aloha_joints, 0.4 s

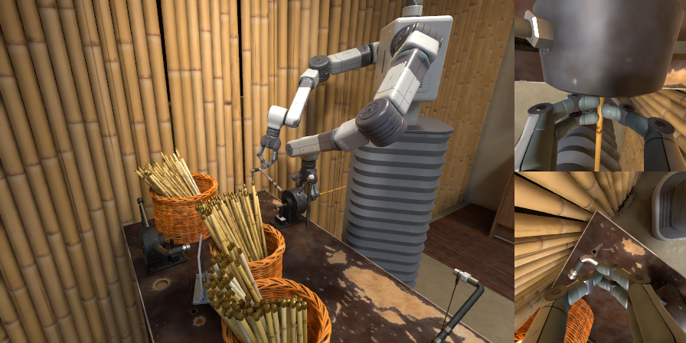R joints 79 -10 -122 68 75 -58 -85, 534 127 186, 22 -2 -98, -97 12 -22, 0, tips 0 -6 144, 12 2 146, -12 2 146. L joints 26 51 -65 98 -132 69 1, 331 233 82, 0 0 -100, 70 -71 0, 1, tips 0 10 128, 12 -8 130, -12 -8 130. Torso joints 467. Camera 261 1326 625, 23 -90 -36, -97 -25 -1
[0.461, 0.896, -1.140, 1.719, -2.299, 1.203, 0.023, 0.01, 0.000, 0.010, 0.128, 0.012, -0.008, 0.130, -0.012, -0.008, 0.130, 1.375, -0.169, -2.124, 1.179, 1.317, -1.019, -1.485, 0.00, 0.000, -0.006, 0.144, 0.012, 0.002, 0.146, -0.012, 0.002, 0.146, 0.467]

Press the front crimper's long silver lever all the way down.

[0.462, 0.897, -1.138, 1.718, -2.298, 1.204, 0.021, 0.00, 0.000, -0.007, 0.116, 0.012, 0.007, 0.120, -0.012, 0.007, 0.120, 1.262, -0.203, -2.099, 1.036, 1.264, -1.009, -1.560, 0.00, 0.000, -0.006, 0.144, 0.012, 0.002, 0.146, -0.012, 0.002, 0.146, 0.467]
